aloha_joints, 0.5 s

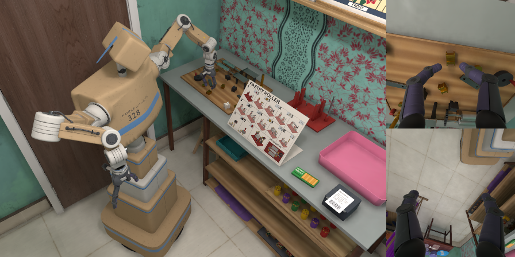R joints -13 134 16 133 -56 27 64, 274 -383 229, 0 0 -100, 0 100 0, 126, tips 0 -74 146, 0 74 147. L joints 26 110 -62 102 -51 11 78, 160 626 72, 0 0 -100, -97 23 0, 35, tips 0 26 146, 0 -26 147. Torso joints 505. Base. Camera 909 -931 1345, -35 63 -69, 88 48 -2
[0.449, 1.925, -1.088, 1.778, -0.896, 0.193, 1.358, 0.28, 0.000, 0.026, 0.146, 0.000, -0.026, 0.147, -0.235, 2.338, 0.281, 2.324, -0.980, 0.475, 1.113, 1.00, 0.000, -0.074, 0.146, 0.000, 0.074, 0.147, 0.505, 0.000, 0.000, 0.000]

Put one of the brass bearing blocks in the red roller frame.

[0.431, 1.859, -1.130, 1.736, -0.844, 0.153, 1.350, 0.28, 0.000, 0.026, 0.146, 0.000, -0.026, 0.147, -0.235, 2.338, 0.281, 2.324, -0.980, 0.475, 1.113, 1.00, 0.000, -0.074, 0.146, 0.000, 0.074, 0.147, 0.505, 0.000, 0.000, 0.000]
